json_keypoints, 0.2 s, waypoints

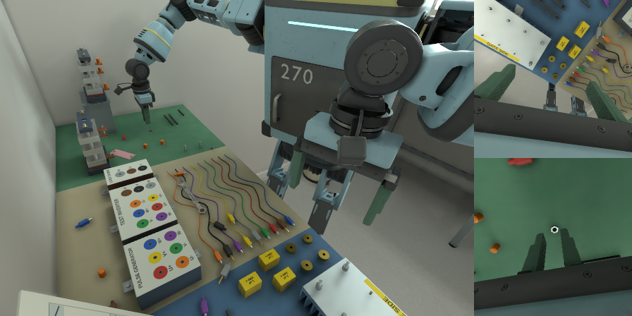R 198 -648 58, 0 0 -100, -34 -94 0, 24. L 393 180 268, 0 0 -100, 0 -100 0, 110. Base. Camera 712 235 529, -66 -50 -56, -63 78 4
{"right": {"points": [198.8, -648.6, 178.4, 205.8, -627.7, 58.4, 190.8, -668.7, 58.3]}, "left": {"points": [392.9, 179.7, 387.8, 392.9, 114.6, 267.9, 392.8, 244.6, 267.8]}, "base": [0.0, 0.0, 0.000]}

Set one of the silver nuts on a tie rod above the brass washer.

{"right": {"points": [188.7, -651.7, 170.4, 196.0, -631.1, 50.4, 179.9, -671.6, 50.3]}, "left": {"points": [393.1, 179.7, 387.8, 393.1, 114.7, 267.8, 393.0, 244.7, 267.8]}, "base": [-0.9, -0.3, 0.000]}
